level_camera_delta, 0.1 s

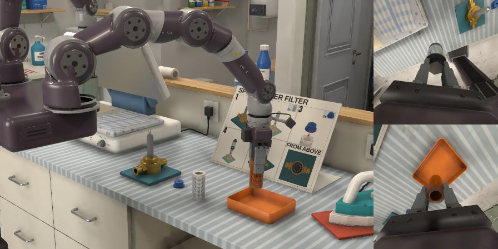R 200 511 1364, -2 100 0, 15 0 -99, 38. L -337 306 1746, 1 100 0, 23 0 -97, 32. Base. Camera 641, 0 27 96, 100 0 0

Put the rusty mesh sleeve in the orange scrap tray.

R511515491500502498490 L500500500500500500468 B500500500
